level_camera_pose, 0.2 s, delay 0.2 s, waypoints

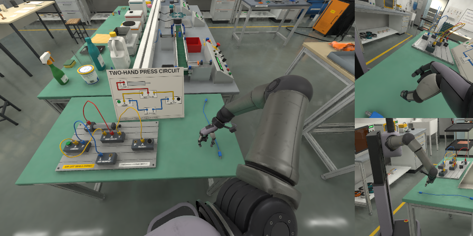R 144 615 308, 2 87 -50, -100 3 1, 27, tips 13 12 104, 13 67 106, 6 36 62, -8 34 55. Base. Camera 668, 0 79 62, 100 0 0
R536654327502587450400503501027t500500500i500500500m500500500r500500500 B500500500

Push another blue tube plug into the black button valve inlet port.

R553656329502571429400500497027m500500499 B500499500
